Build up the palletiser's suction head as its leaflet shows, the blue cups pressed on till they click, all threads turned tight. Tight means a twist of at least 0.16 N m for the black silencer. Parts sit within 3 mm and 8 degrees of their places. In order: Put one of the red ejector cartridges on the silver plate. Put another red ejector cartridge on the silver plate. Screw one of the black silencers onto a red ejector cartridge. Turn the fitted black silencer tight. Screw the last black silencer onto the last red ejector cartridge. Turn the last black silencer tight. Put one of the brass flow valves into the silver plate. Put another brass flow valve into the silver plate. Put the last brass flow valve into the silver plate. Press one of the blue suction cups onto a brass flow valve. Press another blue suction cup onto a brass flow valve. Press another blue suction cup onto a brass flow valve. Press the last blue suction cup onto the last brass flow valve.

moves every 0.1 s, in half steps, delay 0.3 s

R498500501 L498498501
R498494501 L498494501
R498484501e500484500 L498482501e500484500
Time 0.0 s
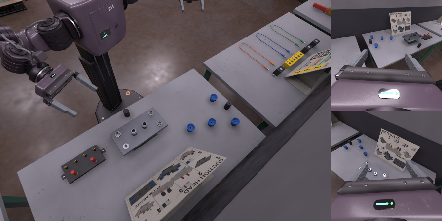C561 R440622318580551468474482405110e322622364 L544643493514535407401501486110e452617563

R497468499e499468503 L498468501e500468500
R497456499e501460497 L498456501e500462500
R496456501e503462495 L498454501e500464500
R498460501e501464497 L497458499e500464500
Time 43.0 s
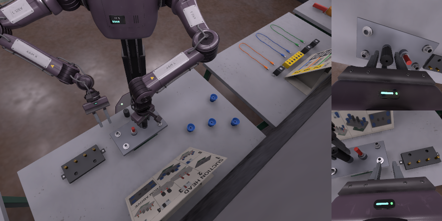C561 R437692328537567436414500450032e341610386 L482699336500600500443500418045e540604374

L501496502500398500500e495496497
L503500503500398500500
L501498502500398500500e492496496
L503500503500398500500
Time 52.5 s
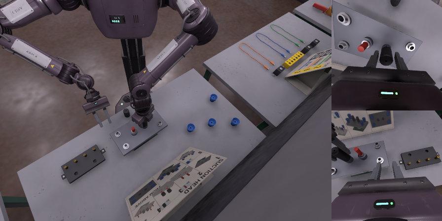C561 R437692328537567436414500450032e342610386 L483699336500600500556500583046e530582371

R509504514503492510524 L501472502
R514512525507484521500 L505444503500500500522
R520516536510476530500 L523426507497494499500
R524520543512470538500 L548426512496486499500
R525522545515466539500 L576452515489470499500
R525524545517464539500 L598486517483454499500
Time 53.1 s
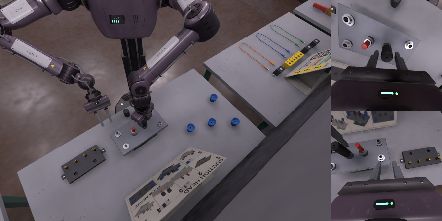C561 R438693330536572440417495445032e343610384 L483693336500600500557500582046e531578372

R526524546518462536500 L607508518481446500500e603530545
R524522547519462534500 L604516517480444502500e612558554
R522522548521460531500 L603522519478446505500e605570565
R521522546520458529500 L605524519478446505500e591554574
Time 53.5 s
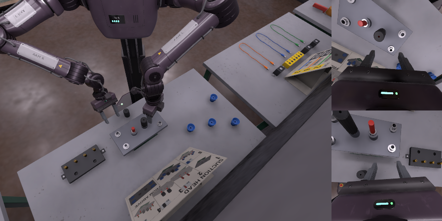C561 R443699340526586456438481424056e353610373 L498683339502600492537507593068e547571380

R519522546522458529500 L603524519477446507500e576540580
R519524546523458526500 L600524518478448509500e572546592
R519524544524460522500 L600524518478450511500
R517522539523464518500 L602524517477448514500e552542609
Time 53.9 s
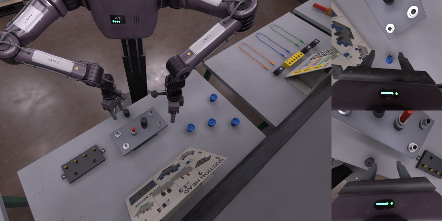C561 R448704349515596476469481407056e367611363 L521688342505597478495523597068e570583395

R512520530516474512500 L600524518475450514500e543540612
R506516519510486505500 L600522518474450517500e529526608
R501510510 L598520517475450519500
L596522517475452521500
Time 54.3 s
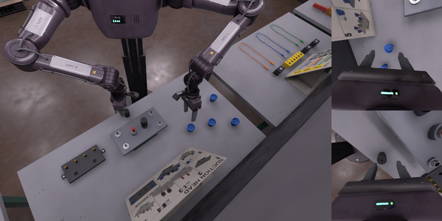C561 R453709358502600495501495400056e383612357 L544693346509593464456536582068e584593418

L598522517473454521500
L600522518472454524500
L600522518473456526500
L600522518473458528500
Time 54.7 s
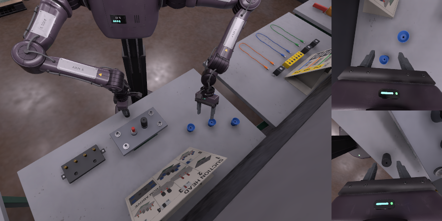C561 R454712361500600500507500400056e386614357 L566699350512586451424540551068e589597441

L600522518471458528500
L598522517472460530500
L593524516472462530500
L585526517474466529500
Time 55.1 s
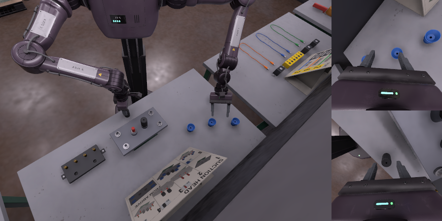C561 R454712361500600500507500400056e386614357 L589704354515578439406530514068e588598452

L561522514480476521500
L536518507489488512500
L514510504495494504500e497516484
hold
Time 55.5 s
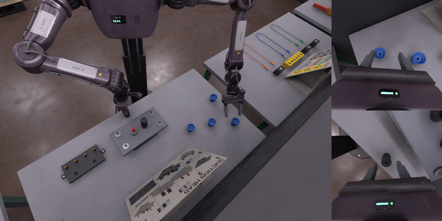C561 R454712361500600500507500400056e386614357 L611710357518568429402507482068e589600448

hold
hold
hold
hold
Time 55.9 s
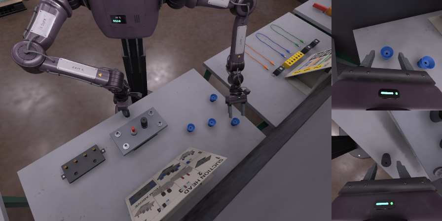C561 R454712361500600500507500400056e386613357 L616713358519565426403500475068e588602445

R496498501 L496498501
R494498500
hold
L496496501
hold
